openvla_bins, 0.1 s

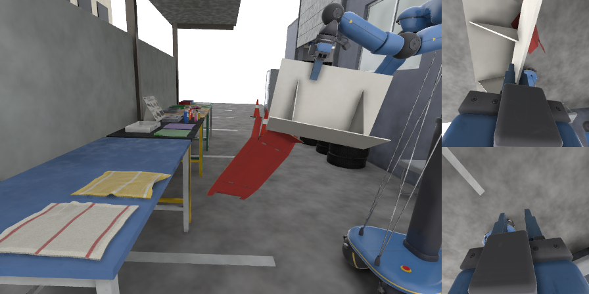R 665 -251 1797, -17 90 39, 45 -28 85, 40. L 374 -283 947, -17 91 37, 20 -34 92, 7. Base. Camera 1232, 3 -97 -26

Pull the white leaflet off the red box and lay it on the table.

128 128 128 128 128 128 108 130 134 129 126 123 123 0 128 128 128
